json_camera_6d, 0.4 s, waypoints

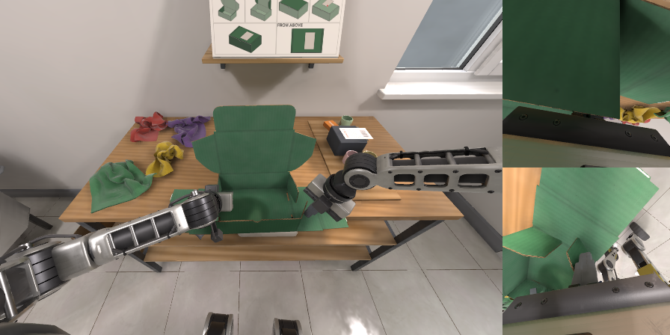R 172 133 521, -26 60 75, 68 67 -30, 0. L -108 95 577, -1 2 100, -100 1 -1, 2. Base. Head 4 47. Camera 525, 0 -68 -73
{"right": {"position": [0.172, 0.133, 0.521], "rotation": [0.686, -0.434, 0.584, 0.679, 0.670, -0.300], "gripper": 0.000}, "left": {"position": [-0.108, 0.095, 0.577], "rotation": [0.014, 1.000, -0.024, -1.000, 0.014, -0.009], "gripper": 0.002}, "base": [0.000, 0.000, 0.000], "head": [0.069, 0.820]}

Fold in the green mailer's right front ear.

{"right": {"position": [0.105, 0.141, 0.518], "rotation": [0.702, -0.441, 0.559, 0.663, 0.692, -0.286], "gripper": 0.000}, "left": {"position": [-0.108, 0.102, 0.581], "rotation": [0.007, 0.999, -0.034, -1.000, 0.007, -0.007], "gripper": 0.000}, "base": [0.000, 0.000, 0.000], "head": [0.070, 0.818]}
